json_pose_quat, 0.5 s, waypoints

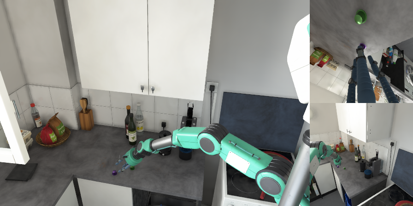R 511 1004 81, 13 63 -77, -15 -75 -64, 45. Camera -631 511 1284, 84 19 -50, 22 -98 0
{"arm": {"position": [0.511, 1.004, 0.081], "rotation": [0.340, -0.936, 0.091, -0.035], "gripper": 0.045}}

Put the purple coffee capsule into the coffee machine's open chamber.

{"arm": {"position": [0.518, 1.055, 0.028], "rotation": [0.344, -0.935, 0.084, -0.032]}}
